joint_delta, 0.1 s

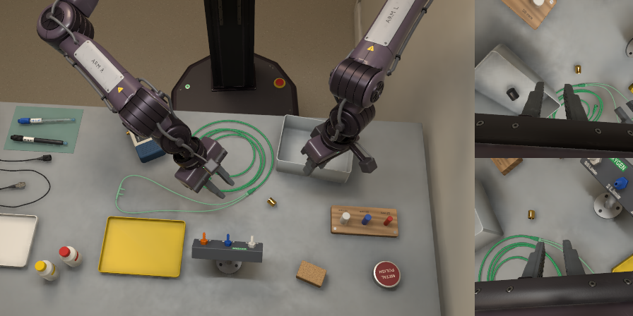R joints 74 26 -73 73 -65 -5 -102, 625 -24 905, 23 47 -85, 79 -61 -12, 26. L joints 104 36 -111 77 -68 21 -15, 596 181 937, 6 -23 -97, 50 -83 23, 28. Torso joints 702. Camera 1042 14 1950, -42 0 -91, 3 100 -2

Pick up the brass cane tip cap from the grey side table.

R509440476477489447550500 L500499500499500500500500
